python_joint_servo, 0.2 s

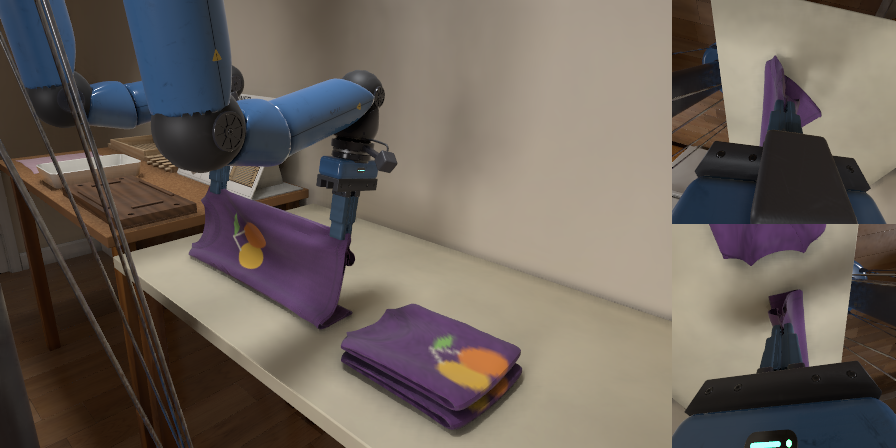R joints -9 0 99 2 -108 -80, 394 -159 912, -16 1 -99, -99 2 16, 4. L joints 0 0 99 0 -108 89, 398 215 911, -16 0 -99, 99 -2 -16, 4. Torso joints 817. Base. Camera -163 -684 1199, 68 65 -34, 70 -72 1
right.servo_j([-0.156, -0.005, 1.736, 0.032, -1.890, -1.392])
right.gripper.move(0.004)
left.servo_j([-0.003, -0.007, 1.734, -0.001, -1.887, 1.556])
left.gripper.move(0.004)
torso.move(0.817)
base.move(0.000, 0.000, 0.000)

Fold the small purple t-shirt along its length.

right.servo_j([-0.165, -0.043, 1.811, 0.029, -1.913, -1.383])
left.servo_j([0.002, -0.043, 1.807, 0.001, -1.911, 1.552])
